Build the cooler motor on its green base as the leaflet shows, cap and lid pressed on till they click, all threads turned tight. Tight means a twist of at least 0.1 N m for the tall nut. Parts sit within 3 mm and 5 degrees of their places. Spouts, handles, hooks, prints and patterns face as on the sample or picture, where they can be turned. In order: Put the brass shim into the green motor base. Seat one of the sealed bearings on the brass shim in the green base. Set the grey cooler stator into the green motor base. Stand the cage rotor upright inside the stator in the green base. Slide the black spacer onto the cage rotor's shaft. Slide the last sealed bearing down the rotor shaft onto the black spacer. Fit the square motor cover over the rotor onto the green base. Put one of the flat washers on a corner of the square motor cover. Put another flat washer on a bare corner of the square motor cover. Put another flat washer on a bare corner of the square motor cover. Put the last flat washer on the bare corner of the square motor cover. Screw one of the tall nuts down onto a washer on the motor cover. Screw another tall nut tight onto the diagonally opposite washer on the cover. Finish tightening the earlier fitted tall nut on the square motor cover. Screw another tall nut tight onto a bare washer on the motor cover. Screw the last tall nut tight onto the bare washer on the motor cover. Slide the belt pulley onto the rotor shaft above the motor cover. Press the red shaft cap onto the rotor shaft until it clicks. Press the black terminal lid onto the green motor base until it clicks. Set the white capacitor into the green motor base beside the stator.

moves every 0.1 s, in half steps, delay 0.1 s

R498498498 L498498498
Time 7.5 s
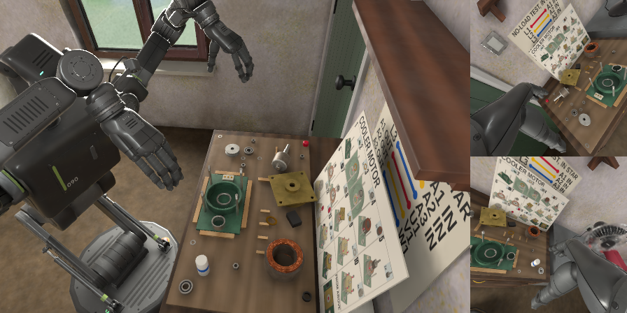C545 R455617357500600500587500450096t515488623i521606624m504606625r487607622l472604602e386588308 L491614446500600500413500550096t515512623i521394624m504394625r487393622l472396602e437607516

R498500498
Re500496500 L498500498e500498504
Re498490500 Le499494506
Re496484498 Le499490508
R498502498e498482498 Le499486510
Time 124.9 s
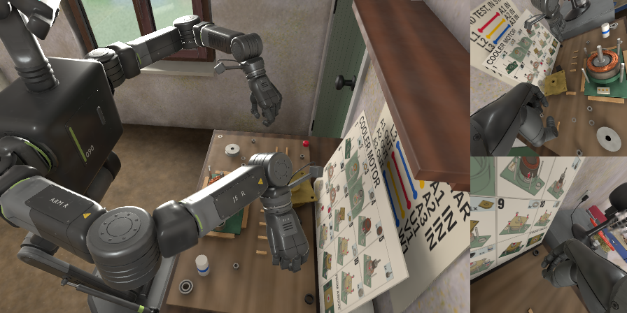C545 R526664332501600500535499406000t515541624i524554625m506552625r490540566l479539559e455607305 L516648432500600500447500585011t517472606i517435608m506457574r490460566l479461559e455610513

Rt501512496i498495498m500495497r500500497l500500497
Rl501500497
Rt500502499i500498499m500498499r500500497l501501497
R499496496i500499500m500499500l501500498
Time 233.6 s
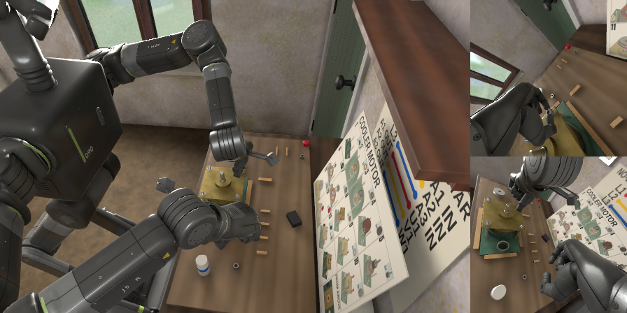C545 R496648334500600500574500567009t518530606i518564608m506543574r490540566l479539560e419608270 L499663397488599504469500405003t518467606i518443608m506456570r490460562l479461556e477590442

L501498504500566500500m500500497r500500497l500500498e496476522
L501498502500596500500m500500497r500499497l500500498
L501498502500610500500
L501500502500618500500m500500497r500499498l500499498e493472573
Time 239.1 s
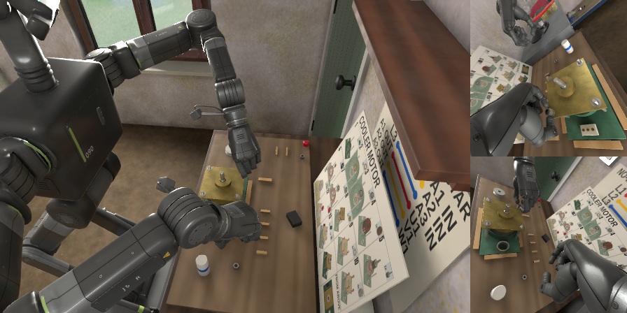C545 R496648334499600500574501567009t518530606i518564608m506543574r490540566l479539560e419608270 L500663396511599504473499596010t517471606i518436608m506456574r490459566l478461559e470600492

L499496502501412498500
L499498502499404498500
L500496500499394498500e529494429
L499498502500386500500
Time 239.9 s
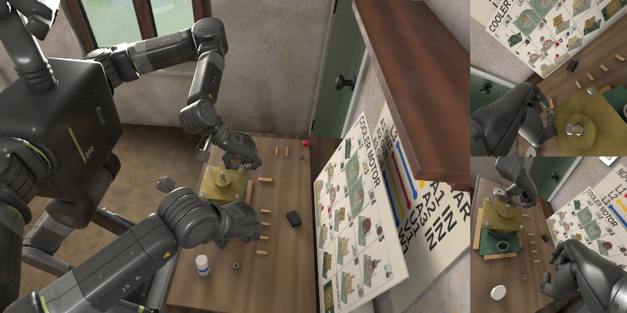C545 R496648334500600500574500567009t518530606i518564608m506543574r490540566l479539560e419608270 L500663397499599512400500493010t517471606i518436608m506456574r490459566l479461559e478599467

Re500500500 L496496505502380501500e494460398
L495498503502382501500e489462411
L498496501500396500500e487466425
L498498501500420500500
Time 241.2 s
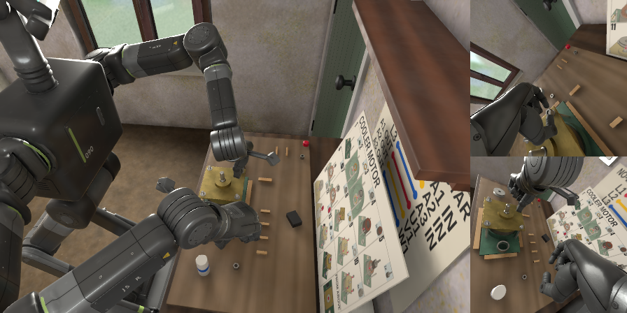C545 R496648334500600500574500567009t518530606i518564608m506543574r490540566l479539560e419608270 L499663397488599504470500405005t518468607i518439608m506456574r490459566l479461559e477592442

Li500505500
Li500505500
Lt500498499i500501499
Lt501494497i501503497m500500497r500500498l500499498
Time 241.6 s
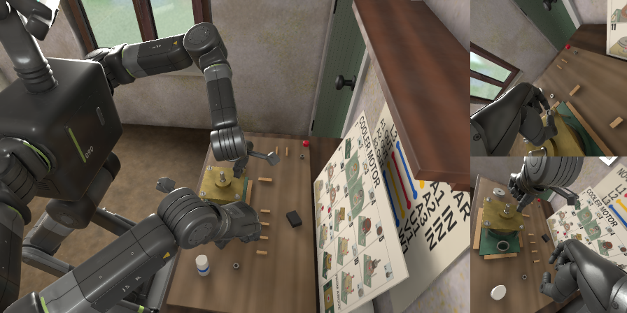C545 R496648334500600500574501567009t518530606i518564608m506543574r490540566l479539560e419608270 L499663397488599504470500405005t517470607i518443608m506456574r490459566l479461559e477592442

Lt501491496i501505496r500500497l501500497
Lt500493497m500500497
Lt500493497i501508496m500500497r500500497l501500498
Lm500500497r500500497l500500498
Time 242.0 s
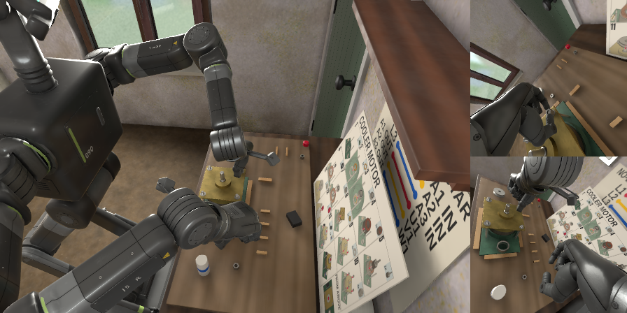C545 R496648334500600500574500567009t518530606i518564608m506543574r490540566l479539560e419608270 L499663396488599504469500405003t518467606i518442608m507456571r490460563l479461557e477592442

L499498504500518500500m500500497l500500498e497488503
L499498504500546500500m500500497r500500497l500500498
L499498504500576500500
L499498502500600500500m500500497r500499497l500499498e495468546
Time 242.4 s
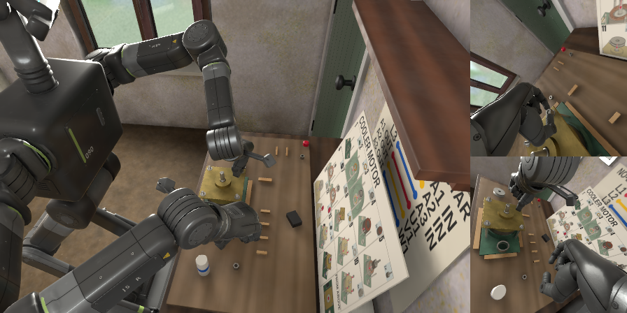C545 R496649334499600500574500567009t518530606i518564608m506543574r490540566l479539560e419608270 L499663397489599505457500410003t518467606i518443608m507456567r490460561l479461555e477590443

L499498502500614500500
L499498502498616499500m500500497r500499498l500499498
L499500502498618499500e491484589
L499500502500618500500
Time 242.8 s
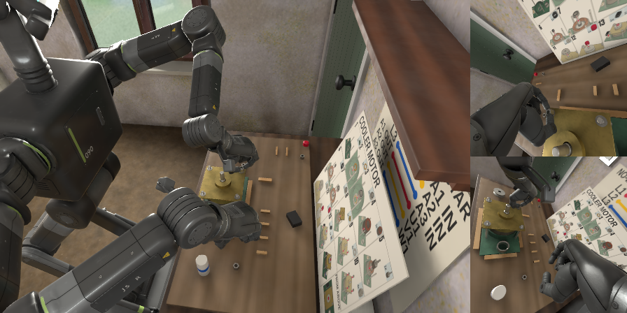C545 R496648334500600500574500567009t518530606i518564608m506543574r490540566l479539560e419608270 L500663397495599511408500462002t518467606i518442608m507456564r490459558l478460552e476585455

L498500501500620500500m500499499r500499499l500499499e482498603
L498500501500618500500
L498500501498610499500
L496500501499600502500r500499499e477504570
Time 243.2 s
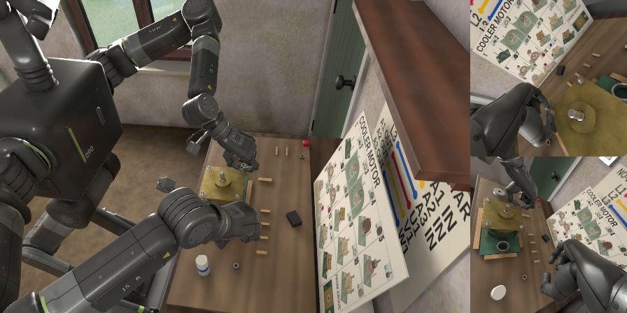C545 R496648334500600500574500567009t518530606i518564608m506543574r490540566l479539560e419608270 L500663397505599512409500541003t518466606i518442608m507455563r490458557l478459551e473584475

L496500501499590502500e478484539
L496500501499580502500
L496498501498568501500
L498500501498560501500e503538526
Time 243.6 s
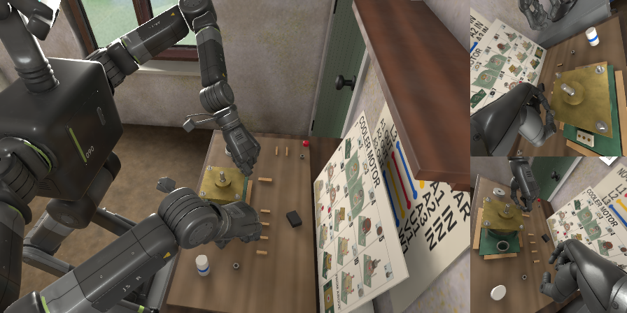C545 R496649334499600500574501567009t518530606i518564608m506543574r490540566l479539560e419608269 L501663396510599508446499584003t518466606i518442608m507455562r490457556l478459551e469583485

L498500501498560501500e512578531
L498500501500566500500e516604532
L496500501500574500500e516612517
L495500503500580500500e518600495
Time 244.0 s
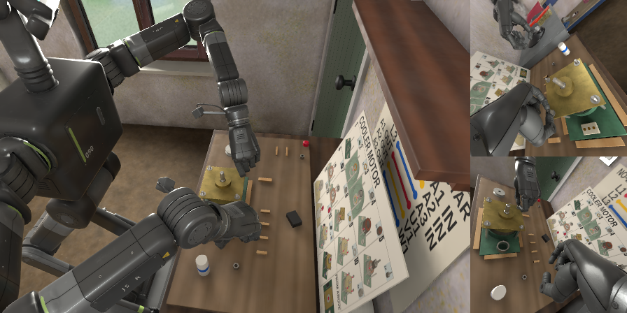C545 R496648334500600500574500567009t518530606i518564608m506543574r490540566l479539560e418608269 L501663396512599501492500600003t517466606i518442608m507455562r490457556l478459551e470595490

L495500503499590502500
L495500503500604500500
L495500503500614500500
L495500503500616500500e533516401
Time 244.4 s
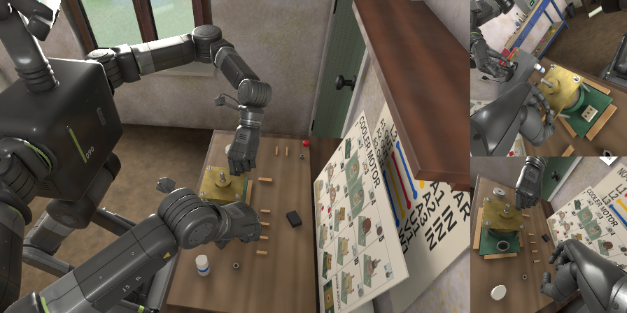C545 R496649334499600500574501567009t518530606i518564608m506543574r490540566l479539560e418608269 L500663395511599495542500591003t517466606i518442608m507455562r490457556l478459551e474611485

L495500503500606500500
L495498503500588500500
L495498503500556500500
hold
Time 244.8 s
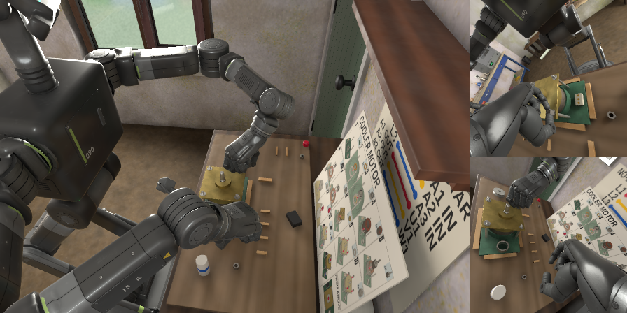C545 R496649334500600500574501567009t518530606i518564608m506543574r490540566l479539560e419608269 L500663395503599488595501532003t517466606i518442608m507455562r490457556l478459551e479614468

hold
hold
Lt501496498i501505497
Lt500499500i500501500
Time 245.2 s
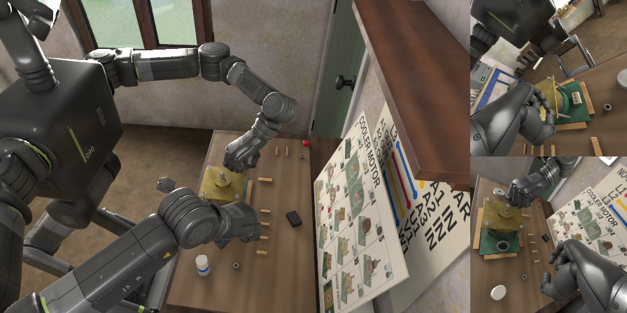C545 R496648334500600500574501567009t518530606i518564608m506543574r490540566l479539560e418608269 L499663395502599487598501521003t517467607i518443608m507455562r490457556l478459551e480614465

Lt500501500i500499500
Lt500502500i500498500
Lt500503500i500497500
Lt500503500i499497500
Lt500504500i499496500
hold
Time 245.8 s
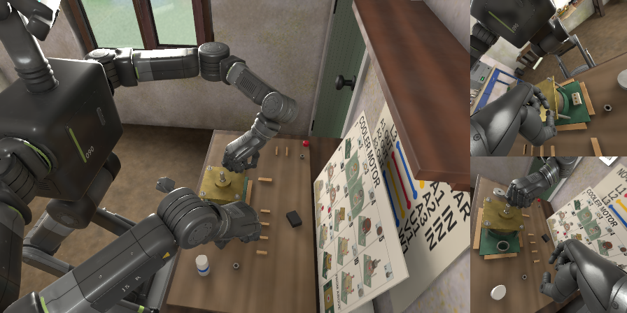C545 R496648334500600500574500567009t518530606i518564608m506543574r490540566l479539560e418608269 L499663395502599488598501521008t517470607i518440608m507455562r490457556l478459551e480614465

Lt501500500i500497500m500501504r500502502l500501501
Lt501498500m500502507r500502506l501502505
Lm500501508r500500505l500501504
Lm500500506r500501503l500501503
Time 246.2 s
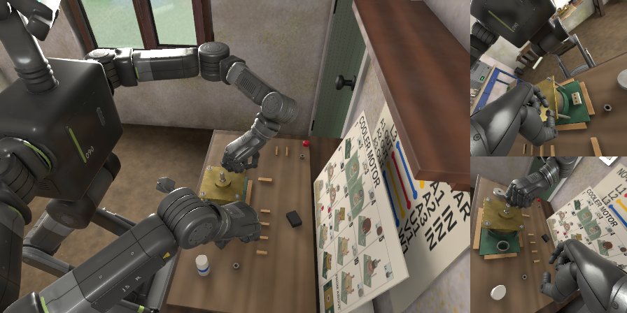C545 R496648334500600500574500567009t518530606i518564608m506543574r490540566l479539560e419608269 L499663395502599488598500521011t517472607i518436608m507456564r490458557l478459551e480614465

L499498502500490500500m500500505r500500502l500500502
L499498502500464500500r500500502e495494532
L499500502500434500500r500500502l501500502
L499498504501406498500r500500502
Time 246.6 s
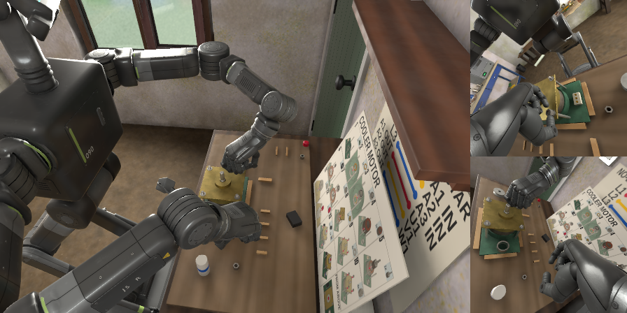C545 R496649334500600500574500567009t518530606i518564608m506543574r490540566l479539560e419608269 L499663395503599488595500531009t517470607i518436608m507457573r490459562l478460556e480614467

L499498504501390498500r500500502l500500502e472488594
L499496504498384499500r500500502l500500502
L499496502498388499500e468456574
L499498502498404499500r500501501e473442550
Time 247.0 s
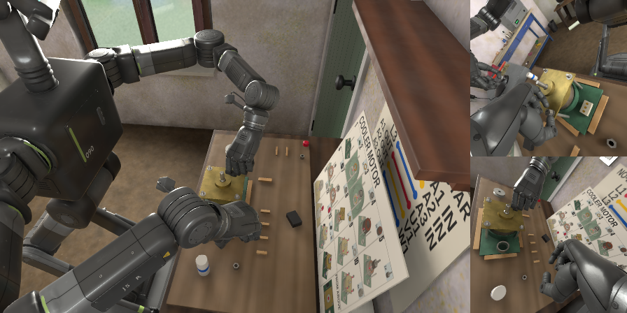C545 R496648334500600500574500567009t518530606i518564608m506543574r490540566l479539560e418608269 L500663396510599495553499585009t518470607i518436608m507457574r490459565l478460558e475611485

L500498500498416499500
L500498500498422499500
L498498501500426500500
L498496501500426500500e497470497
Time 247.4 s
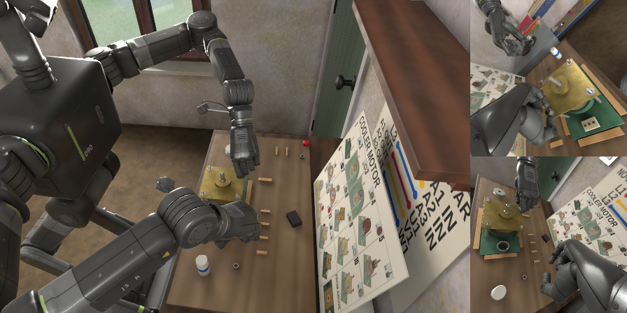C545 R496649334499600500574501567009t518530606i518564608m506543574r490540566l479539560e418608270 L500664396512599501495499600009t518470607i518436608m507457574r490460566l478461559e470600491

L498498501498428499500
L499500502498420499500
L501494502498412499500
L499496502500402500500
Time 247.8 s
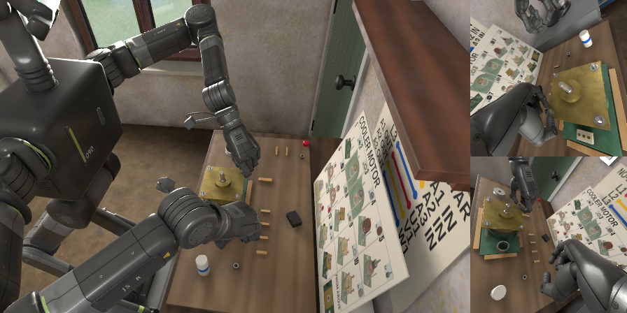C545 R496648334500600500574500567009t518530606i518564608m506543574r490540566l479539560e419608270 L500664396510599507446500584009t518470607i518436608m507457574r490460566l478461559e471596489

L499498502500392500500
L500498500501382498500e532492399
L499498502502380499500
L498498501502380501500e520498389
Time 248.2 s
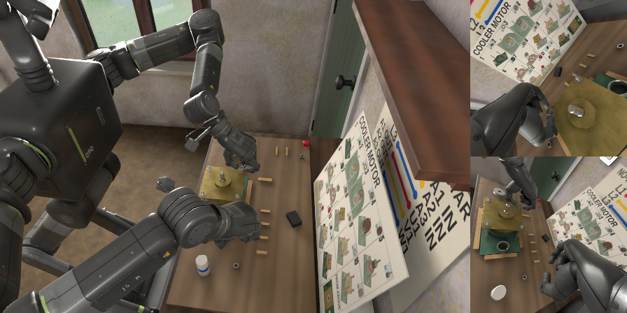C545 R496648334499600500574501567009t518530606i518564608m506543574r490540566l479539560e419608270 L500663397503599511404500528009t518470607i518436608m507457574r490460566l478461559e476595476

L495500503502382501500
Re500498500 L494500505502380501500e508504402
L494500505501378502500e496484407
L495498503500384500500e489468416
